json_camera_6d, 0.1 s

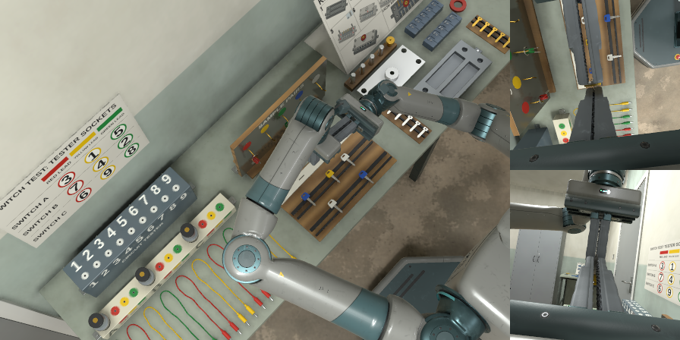R 177 -66 1575, -68 53 -50, -71 -63 29, 6. L 150 -29 1590, 8 34 94, 71 64 -30, 1. Base. Camera 1813, -8 -34 -94
{"right": {"position": [0.177, -0.066, 1.575], "rotation": [0.162, -0.560, -0.813, -0.715, -0.634, 0.295], "gripper": 0.006}, "left": {"position": [0.150, -0.029, 1.590], "rotation": [0.701, -0.687, 0.190, 0.708, 0.640, -0.297], "gripper": 0.001}, "base": [0.000, 0.000, 0.000]}

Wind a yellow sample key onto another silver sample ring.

{"right": {"position": [0.180, -0.068, 1.581], "rotation": [0.250, -0.624, -0.740, -0.708, -0.640, 0.300], "gripper": 0.000}, "left": {"position": [0.150, -0.029, 1.590], "rotation": [0.701, -0.687, 0.190, 0.709, 0.640, -0.297], "gripper": 0.000}, "base": [0.000, 0.000, 0.000]}
